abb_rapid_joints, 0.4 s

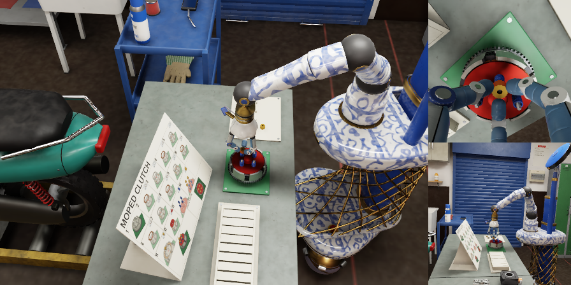R joints -47 41 -49 103 37 54 156, 512 85 109, -1 0 -100, -100 -8 1, 18, tips 0 -17 146, 15 9 146, -16 8 146. Torso joints 507. Base. Camera 735 972 1212, -9 -64 -76, -99 15 -1
MoveAbsJ [-46.8,40.6,-49.3,103.2,37.4,54.3,156.4], vmax, fine, tool0;
g_MoveTo 18.2;
Set_thumb [0.0,-16.7,145.9];
Set_index [14.9,8.6,146.5];
Set_middle [-15.5,7.7,146.1];
Set_torso [506.7];
Set_base [0.0,0.0,0.0];

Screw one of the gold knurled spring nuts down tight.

MoveAbsJ [-38.1,35.3,-36.1,103.3,26.1,50.2,114.2], vmax, fine, tool0;
g_MoveTo 25.5;
Set_thumb [0.0,-20.4,146.0];
Set_index [18.4,10.8,146.1];
Set_middle [-17.5,9.8,145.9];
Set_base [-0.2,0.0,0.0];
